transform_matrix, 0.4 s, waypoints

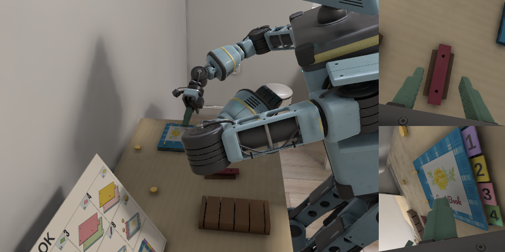R 520 -163 843, 12 81 -57, -8 -57 -82, 0. L 343 66 889, 50 7 -86, 14 -99 0, 52. Base. Camera 270 978 1537, 17 -84 -52, -98 -19 -2
right matrix: 0.990 -0.078 0.119 0.520 -0.142 -0.565 0.812 -0.163 0.003 -0.821 -0.571 0.843; gripper: 0.000
left matrix: 0.852 0.140 0.504 0.343 0.119 -0.990 0.074 0.066 0.509 -0.003 -0.860 0.889; gripper: 0.052
base: 0.000 0.000 0.000

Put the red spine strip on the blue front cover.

right matrix: 0.990 -0.079 0.118 0.520 -0.142 -0.565 0.813 -0.163 0.003 -0.821 -0.571 0.843
left matrix: 0.861 0.141 0.489 0.361 0.122 -0.990 0.070 0.068 0.494 0.000 -0.869 0.829
